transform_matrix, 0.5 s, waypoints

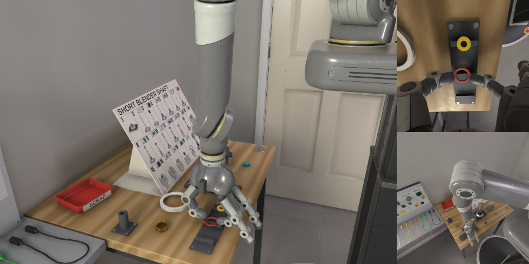R 350 239 797, 0 0 -100, -99 11 0, 28, tips 0 -28 158, 30 115 164, 0 23 160, -30 114 166. Base. Camera 139 885 1326, 33 -87 -38, -94 -35 -1
matrix: -0.107 -0.994 0.002 0.350 -0.994 0.107 -0.003 0.239 0.003 -0.003 -1.000 0.797; gripper: 0.028; thumb: 0.000 -0.028 0.158; index: 0.030 0.115 0.164; middle: 0.000 0.023 0.160; ring: -0.030 0.114 0.166
base: 0.000 0.000 0.000

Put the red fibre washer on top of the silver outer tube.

matrix: -0.107 -0.994 0.002 0.353 -0.994 0.107 -0.003 0.234 0.003 -0.003 -1.000 0.815; gripper: 0.013; thumb: 0.000 -0.024 0.156; index: 0.030 0.102 0.172; middle: 0.000 0.018 0.158; ring: -0.030 0.102 0.173
